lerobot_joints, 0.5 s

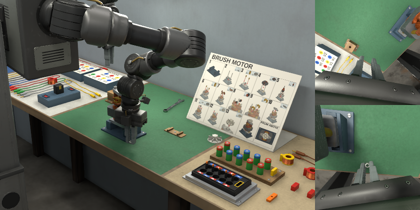R joints 74 23 -122 122 -63 -32 -21, 321 -181 920, 0 0 -100, 45 -89 0, 12. L joints 109 21 -126 117 -57 4 -60, 460 179 1103, 0 0 -100, -87 -50 0, 22. Torso joints 926. Base. Camera -483 -1360 1678, 57 72 -40, 79 -61 1
{"right_j1.pos": 74.5, "right_j2.pos": 22.6, "right_j3.pos": -122.2, "right_j4.pos": 122.0, "right_j5.pos": -63.3, "right_j6.pos": -31.7, "right_j7.pos": -21.0, "right_grip.pos": 11, "left_j1.pos": 109.1, "left_j2.pos": 21.4, "left_j3.pos": -125.7, "left_j4.pos": 116.6, "left_j5.pos": -57.0, "left_j6.pos": 4.1, "left_j7.pos": -59.6, "left_grip.pos": 20, "t1.pos": 925.7, "forward.pos": 0.0, "left.pos": 0.0, "turn_left.pos": 0.0}

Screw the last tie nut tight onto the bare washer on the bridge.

{"right_j1.pos": 87.1, "right_j2.pos": 18.2, "right_j3.pos": -118.3, "right_j4.pos": 129.8, "right_j5.pos": -68.2, "right_j6.pos": -20.4, "right_j7.pos": -39.0, "right_grip.pos": 8, "left_j1.pos": 109.1, "left_j2.pos": 21.3, "left_j3.pos": -125.8, "left_j4.pos": 116.6, "left_j5.pos": -56.9, "left_j6.pos": 4.0, "left_j7.pos": -59.6, "left_grip.pos": 20, "t1.pos": 926.3, "forward.pos": -0.1, "left.pos": 0.0, "turn_left.pos": 0.0}
